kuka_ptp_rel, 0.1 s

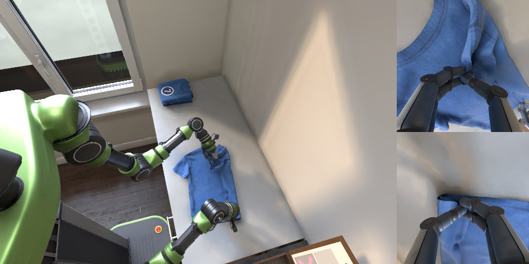R joints -29 8 97 -22 -62 -151, 559 -13 824, 14 0 -99, -99 -4 -14, 0, tips 0 -1 140, 12 3 143, -12 3 144. L joints 25 12 91 56 -93 103, 558 302 832, 14 -24 -96, 48 -83 27, 0, tips 0 4 141, 12 -6 145, -12 -7 144. Torso joints 609. Base. Camera 342 -212 1925, 15 54 -83, 97 -25 1

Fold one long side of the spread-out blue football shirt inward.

R: PTP_REL {A1 0.05, A2 0.19, A3 -0.14, A4 0.20, A5 -0.54, A6 0.09}
R: SET_thumb({thumb_x 0.0, thumb_y -6.7, thumb_z 3.9})
R: SET_index({index_x 0.0, index_y 5.8, index_z 2.9})
R: SET_middle({middle_x 0.0, middle_y 6.0, middle_z 3.0})
L: PTP_REL {A1 -0.08, A2 -0.04, A3 0.20, A4 -0.49, A5 0.04, A6 0.34}
L: GRIP(0.2)
L: SET_thumb({thumb_x 0.0, thumb_y 3.2, thumb_z 2.0})
L: SET_index({index_x 0.0, index_y -3.2, index_z 1.3})
L: SET_middle({middle_x 0.0, middle_y -2.9, middle_z 2.0})
